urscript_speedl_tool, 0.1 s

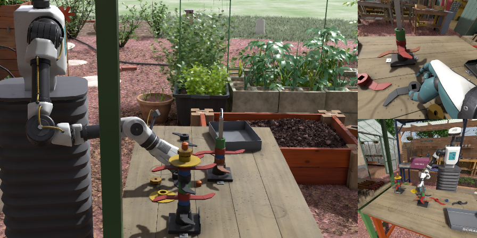R 7 745 1730, 26 87 43, 86 0 -51, 30, tips 15 15 124, 15 78 126, 6 43 73, -10 40 63, -22 40 58. Base. Camera 788, 0 31 95, 100 -1 0

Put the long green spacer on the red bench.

speedl(in_tool([0.147, 0.148, -0.099, 0.03, 0.01, -0.07]), a=5)
rq_move(178)
set_thumb([0.000, 0.000, 0.000])
set_index([0.000, 0.000, 0.000])
set_middle([0.000, 0.000, 0.000])
set_ring([0.000, 0.000, 0.000])
set_little([0.000, 0.000, 0.000])
set_base([0.000, 0.000, 0.00])
